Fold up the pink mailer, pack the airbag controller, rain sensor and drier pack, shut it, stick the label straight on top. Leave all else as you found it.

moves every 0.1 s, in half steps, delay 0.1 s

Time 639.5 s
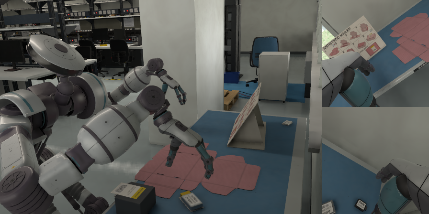C518 R515620466500600500587501451119t521486652i530630654m506630655e400610423 L508629691501600500413501549119t521513652i530370654m506370654e398639733

hold
R500496500 L500498500
R500488500e496484498 L500490500e505498498
R500478500e494468498 L500480500e508492497
R500468500e492454499 L500470500e508484497
R497462501e491450501 L500464500e507476499
R500452500e491442501 L500454500e509468499
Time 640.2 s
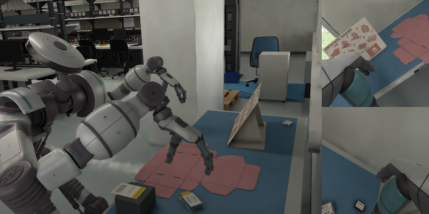C518 R515615466500600500587500451119t521486652i530630654m506630655e399601423 L508624691501600500413501549119t521513652i530370654m506370654e400636732

R500446500e493438501 L500446500500500500500e511464500
R500440500e495434502 L500440500e514460502
R500444500e495442502 L500446500e511462500
R500448500e495444502 L500450500500500500500e509462499
R500454500e493446501 L500452500e506462500
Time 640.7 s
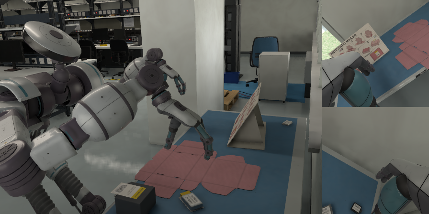C518 R515601466500600500587500451119t521486652i530630654m506630655e398586424 L508611691501600500413501549119t521513652i530370654m506370654e403626732

R500452500499500497500e493446501 L501452498e508462501
R500456500e495452502 L500456500e507466499
R500452500e494448504 L500454500e507464499
R500450500e494444504 L500452500e507462499
R500446500e494442504 L500450500e506460500
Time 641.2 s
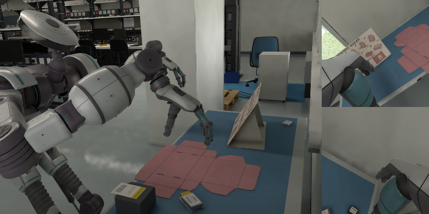C518 R515590466501600500587499451119t521486652i530630654m506630655e397576425 L508600691501600499413501549119t521513652i530370654m506370654e405619732

R500448500e496442505 L500450500e507460499
R500448500e494442504 L500450500e507460499
R500448500e494440504 L500448500499500497500e507460499
R500456500e492446503 L500456500e503464499
R497460501e491450505 L500460500e503466499
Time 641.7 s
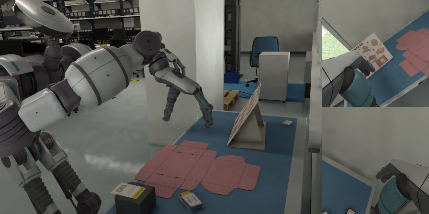C518 R515576466501600500587499451119t521486652i530630654m506630655e395558426 L508586691502600499413502549119t521513652i530370654m506370654e407607732

R497456501e491448505 L500458500e505464498
R500450500e491444507 L500454500e507462499
R500452500e491444507 L499454502e507462499
R500454500e490444509 L500456500e507462499
R500456500e487442510 L500456500e505462498
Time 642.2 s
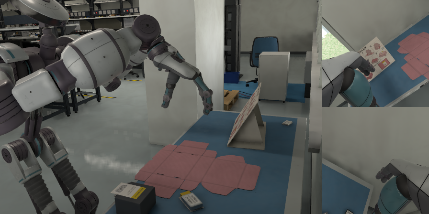C518 R514564466501600500587499451119t521486652i530630654m506630655e393544428 L508575692502600499413502549119t521513652i530370654m506370654e408598732

R500454500e487438512 L498454499e505460498
R500452500e484436513 L498452499e505460498
R498454499e483436515 L500454500e507460499
R500462500e482440517 L500458500e505462498
R501472498e482444518 L500468500e501466498
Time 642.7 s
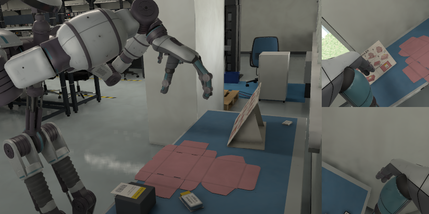C518 R514553466501600500587499451119t521486652i530630654m506630655e390529432 L508564691502600499413502549119t521513652i530370654m506370654e410588731

R502486501e484454519 L502478501502500501500e501472498
R503498499502500501500e488474513 L502490501501500503500e503484497
R502510501 L501498498501500503500e505496498
R501510498 L501502498
hold
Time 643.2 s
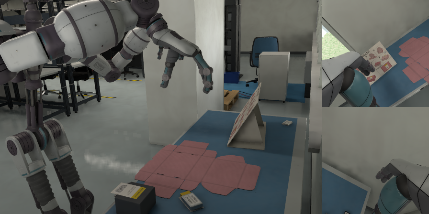C518 R515553466499600501587501451119t521486652i530630654m506630655e388524434 L508561691500600500413500549119t521513652i530370654m506370654e410584731

hold
R497492501
hold
B500501500
B499505501
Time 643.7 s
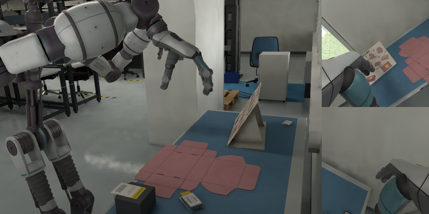C518 R514552466500600501587500451119t521486652i530630654m506630655e387523434 L508560692501600500413501549119t521513652i530370654m506370654e410584731

B499510502
B498516502
B497521503
L502502505 B496526504
B496530505
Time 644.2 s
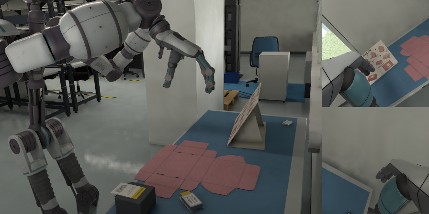C518 R518552473500600501588500452119t521486652i530630654m506630655e392523442 L510560699501600500413501549119t521513652i530370654m506370654e412584739

B496533505
B496536505
R502498501499500502500 B495538506
B495539506
B494540506
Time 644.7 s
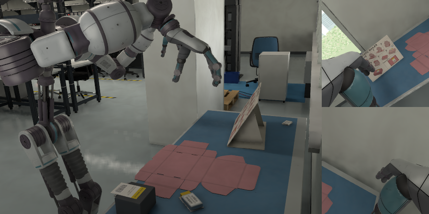C518 R527552493499600501589501453119t521486652i530630654m506630655e402523460 L514560718501600500412501547119t521513652i530370654m506370654e416584757

B494540506
B495538506
B495536506
B496534505
B496531504
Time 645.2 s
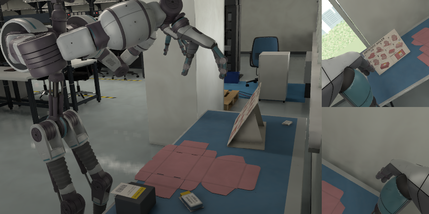C518 R536551515499600500589501455119t521486652i530630654m506630655e411523479 L518560740501600500411501545119t521513652i530370654m506370654e419584776

B497527504
B497522504
B497517503
B498512502
hold
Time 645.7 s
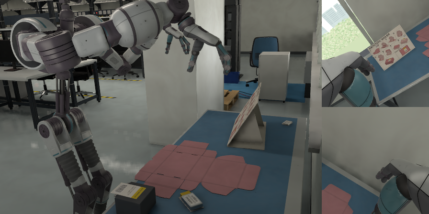C518 R541551529499600500590501456119t521486652i530630654m506630655e416523490 L521561753501600499410501544119t521513652i530370654m506370654e421584787

hold
hold
hold
hold
hold
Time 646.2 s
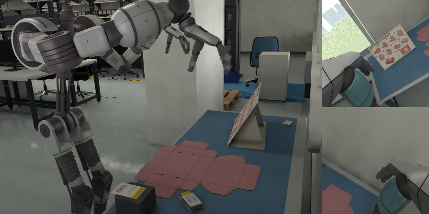C518 R541552529499600500590501457119t521486652i530630654m506630655e416523490 L521560753501600500410501544119t521513652i530370654m506370654e421584787

hold
hold
hold
hold
hold
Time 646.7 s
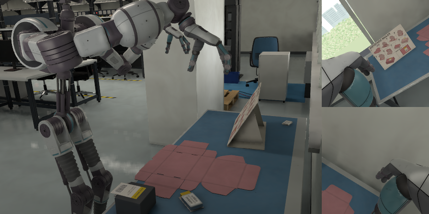C518 R541551529499600500590501457119t521486652i530630654m506630655e416523490 L521560754501600500410501544119t521513652i530370654m506370654e421584787

L501502498
L505506493498502499500
L507508488497504501500
L511512483497506501500e509506495
L513514477497506501500e512510492
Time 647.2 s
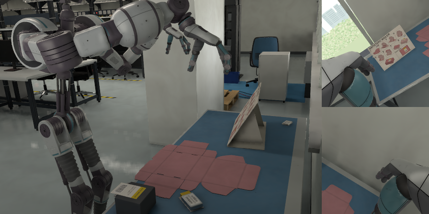C518 R541551529499600500590501457119t521486652i530630654m506630655e416523490 L522561752500600499411501545119t521513652i530370654m506370654e421585787

L516520472496508500500e513514488
L518520466494510500500e516514487
L520524461494512500500e517516485
L523526453493512501500e519518484
L524530447491514501500e523518481
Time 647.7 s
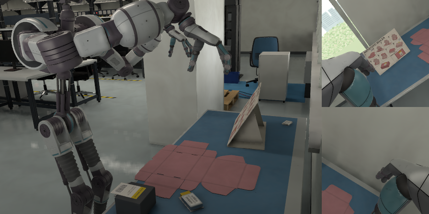C518 R541551529499600500590501457119t521486652i530630654m506630655e416523490 L526567744499600495415502553119t521514652i530370654m506370654e426588783

L527532440491516501500e523520479
L527534433489516500500e527522476
L527532427489518500500e529520475
L527536422489520500500e530522473
L528532414487520499500e534520470
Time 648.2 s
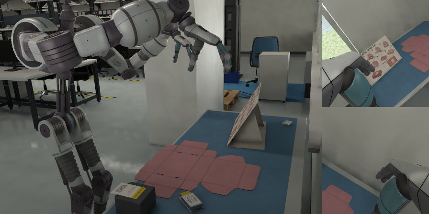C518 R541552529499600500590501457119t521486652i530630654m506630655e417523490 L532575727497599487424506564119t521514652i530370654m506370654e433592778

L527534407487520499500e537522467
L525534400487522499500e540522466
L524532393487524499500e541522463
L522530388486524498500
L518528382486524498500
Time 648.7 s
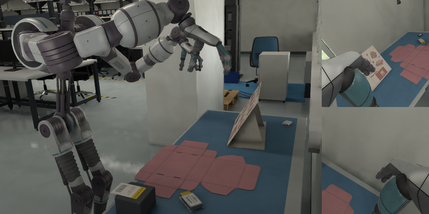C518 R541551529499600500590501457119t521486652i530630654m506630655e416522490 L539582702493597479437513577119t521514652i530370654m506370654e443597769

L514530376486526498500
L511526373487526499500e550514456
L508524369487526499500e550510456
L503524365486526497500e551508454
L497522363486526497500e550508451
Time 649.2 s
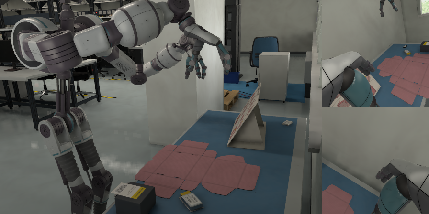C518 R541551529499600500590501457119t521486652i530630654m506630655e416523490 L541589670488595471456521587119t521514652i530370654m506370654e456599759

L491518363488526497500e553504450
L486516363488526497500e554500451
L480518363488528497500e553496450
L475520365490526498500e553492450
L472516368491526496500e553488448
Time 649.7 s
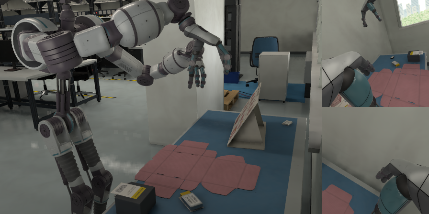C518 R541552529499600500590501457119t521486652i530630654m506630655e416523490 L538594636482593467478529593119t521514652i530370654m506370654e470598746

L467518374493524497500e553484450
L463520377494524498500e553482450
L461518383495524496500e552476452
L458524390495524496500e549474453
L457526398498522495500e548470455
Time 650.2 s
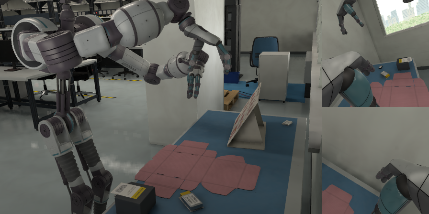C518 R541551529499600500590501457119t521486652i530630654m506630655e416523490 L529599605477592468500533594119t521514652i530370654m506370654e484592733

L456528407500520496500e548466457
L457530414500520496500e546464456
L458534423502518496500e544460460
L461536432502518494500e542458461
L465540443505516493500e541456463
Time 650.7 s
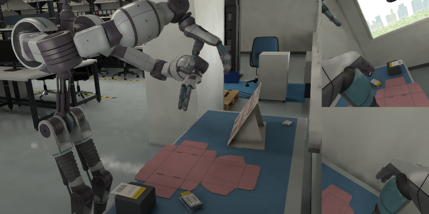C518 R541551529499600500590501457119t521486652i530630654m506630655e416523490 L518606584475593474517531593119t521514652i530370654m506370654e496583722

L468540450506514491500e538454464
L472542458506512491500e535454467
L479542468506512491500e532452468
L484546476507512492500e532452470
L490546483509510493500e529450471
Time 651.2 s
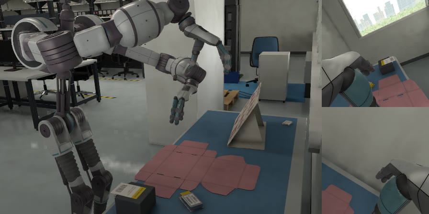C518 R541551529499600500590501457119t521486652i530630654m506630655e416523490 L511617573479596482531524592119t521514652i530370654m506370654e505571713

L494546489510508491500e526450472
L500540496508508490500e525450476
L504542502508508490500e522452479
L508542507508506490500e521454480
L513536510509504489500e518452482
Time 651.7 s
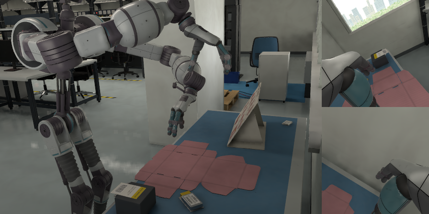C518 R541552529499600500590501457119t521486652i530630654m506630655e416523490 L510629572485598491539514591119t521514652i530370654m506370654e510559707

L516534515509504489500e516454483
L517534516508504490500e513458484
L520530519508504490500e512460486
L520528519508502490500e512462487
L522524520507502492500e511464489
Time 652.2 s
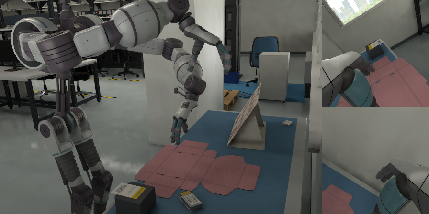C518 R541551529499600500590501457119t521486652i530630654m506630655e416523490 L515637576494600498543504590119t521514652i530370654m506370654e514549703

L524518521507500492500e508466490
L524516521507500492500e506470491
L520514519507500494500e506472491
L517514518504502495500e505478493
L516510515504502495500e504480495
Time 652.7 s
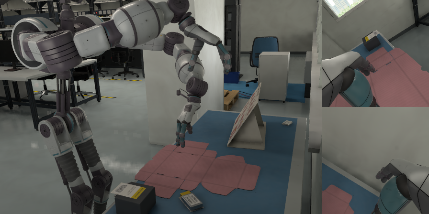C518 R541551529499600500590501457119t521486652i530630654m506630655e416523490 L521642581500600504543496590119t521514652i530370654m506370654e515542701

L514508512504500495500e504482495
L511504509e502486494
L506506507501500498500
hold
L502502501501500498500
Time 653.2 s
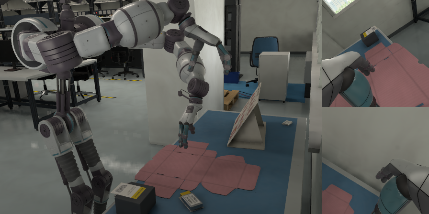C518 R541551529499600500590501457119t521486652i530630654m506630655e416522490 L524643583503600506543494590119t521514652i530370654m506370654e516539701

hold
hold
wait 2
R499500502
R500504506504500500500
R501508513510500497500
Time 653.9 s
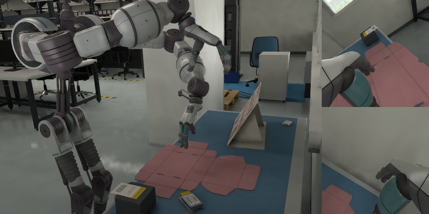C518 R541551529499600500590501457119t521486652i530630654m506630655e416523490 L524644583503600506543493590119t521514652i530370654m506370654e516539700

R503512520515502495500e495510496
R503512529521504496500e493510495
R501514539528504494500e491512494
R502516548535506493500e488518493
R499518556542508493500e484524491
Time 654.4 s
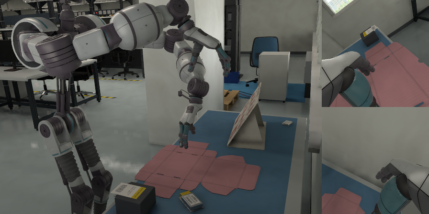C518 R542554537504598518589505455119t521486652i530630654m506630655e415526489 L524644583503600506543493590119t521514652i530370654m506370654e516539701

R499516562548508494500e482528491
R496510568554510494500e479530489
R495504571562514495500e477532488
R492496574568516497500e473536487
R487488575575520500500e470538488
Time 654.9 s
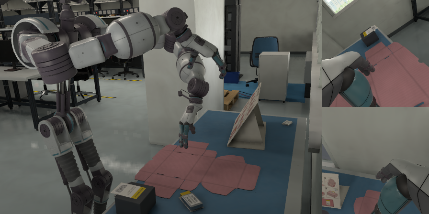C518 R542556554511584553586519452119t521486652i530630654m506630655e411531487 L524644583503600506543493590119t521514652i530370654m506370654e516539701

R484480571580522504500e467540486
R483470564588524507500e464540488 L500498500
R483462553592524512500e462544487
R483452541599526516500e461544489
R483448526603528522500e460544488
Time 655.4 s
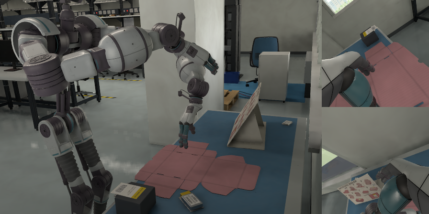C518 R539546574525525593574557465119t521486652i530630654m506630654e402543484 L524644583503600506543493590119t521514652i530370654m506370654e516539701

R484448507605528528500e457544489
R486450492608528533500e456544491
R486456475611526536500e454542492
R488468461613526539500e453542494
R489482446615526542500e453542494
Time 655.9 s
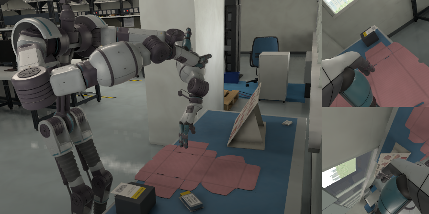C518 R536531572551454572551584518119t521486652i530630654m506630654e391552481 L524644583503600506543493590119t521514652i530370654m506370654e516539701

R491498438614524544500e454540496
R489518431615522547500
R488534428615522547500
R484554429614522548500e453536498
R480572432612522548500e455532499
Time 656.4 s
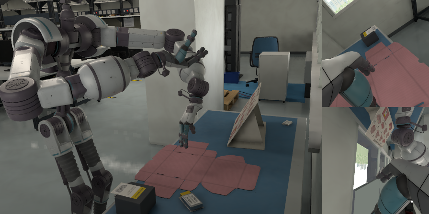C518 R535534553582443500533549581119t521486652i530630654m506630654e379560480 L524644583503600506543493590119t521514652i530370654m506370654e516539701

R474584436609524544500e455526499
R468596442606526543500e457526500
R460606449604528542500e457524500
R453614457600530541500e457520500
R445614465595532538500e459516501
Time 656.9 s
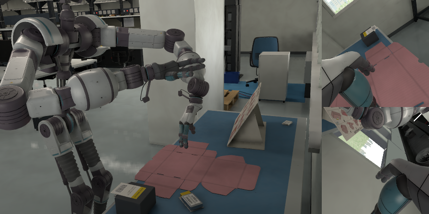C518 R527560536588503452547479586119t521486652i530630654m506630654e368566480 L524644583503600506543493590119t521514652i530370654m506370654e516539701

R438616473588534538500e460514499 L500500500
R432616481585536536500e461512499
R427608490579538534500e466510499
R425600493571538533500e468506500
R421598498564538533500e470508501
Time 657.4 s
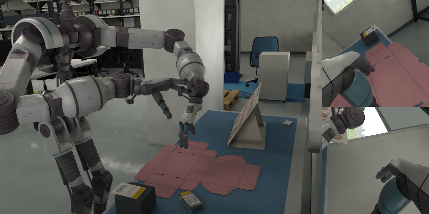C518 R509590530562564455578450537119t521486652i530630654m506630654e359569480 L524643583503600506543493590119t521514652i530370654m506370654e516539701

R421588503557538530500e473506502
R422580505549538528500e476504501
R425570509543536526500e478502500
R429560510538534524500e480502501
R433552510532532522500e482502501
